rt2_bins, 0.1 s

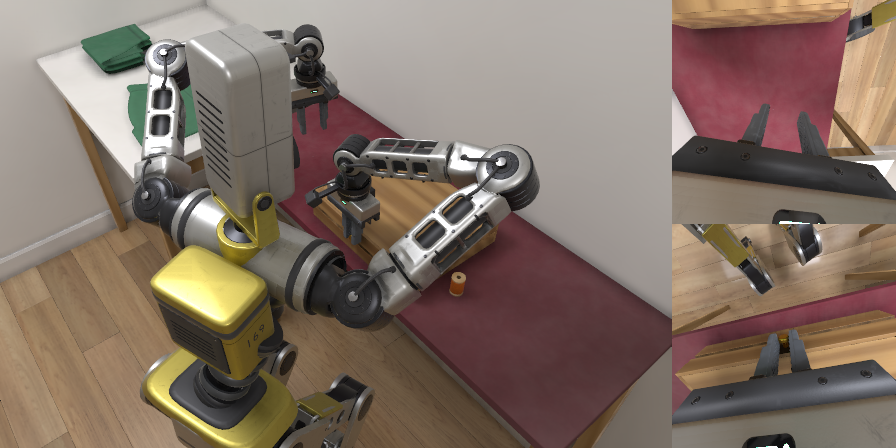R 269 -65 66, -2 1 -100, 34 94 0, 15. L 463 163 142, 0 0 -100, -81 58 0, 40. Base. Camera -443 -512 934, 59 40 -70, 54 -84 -3

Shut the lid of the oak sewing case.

0 128 128 127 128 128 128 232 128 128 128 128 128 128 163 128 128 128
